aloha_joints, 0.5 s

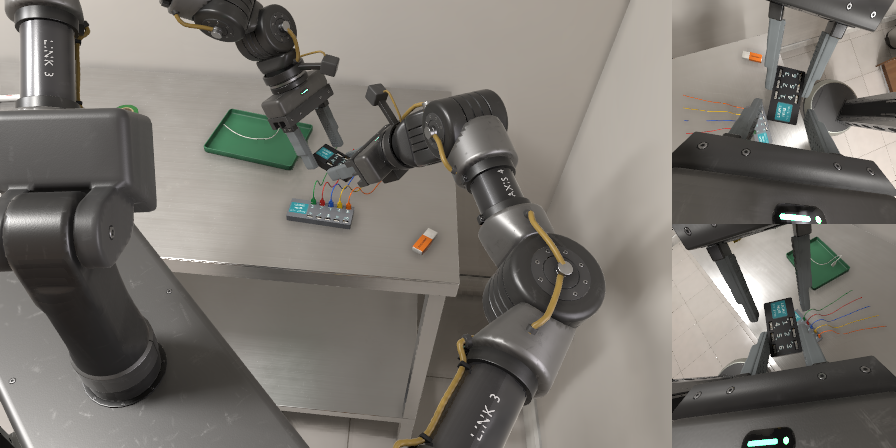R joints 94 -12 -77 61 -59 20 -114, 506 254 1078, -17 72 -68, 97 25 1, 39. L joints -30 135 19 115 -21 34 -95, 494 297 1087, 13 -50 -85, -97 -24 -1, 59. Torso joints 713. Camera 32 -301 1741, 43 52 -74, 78 -63 1
[-0.517, 2.358, 0.334, 2.002, -0.360, 0.599, -1.659, 0.54, 1.633, -0.201, -1.348, 1.073, -1.038, 0.342, -1.991, 0.36, 0.713]

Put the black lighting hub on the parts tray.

[-0.514, 2.357, 0.332, 2.006, -0.362, 0.592, -1.662, 0.18, 1.632, -0.201, -1.347, 1.075, -1.038, 0.342, -1.990, 0.27, 0.713]
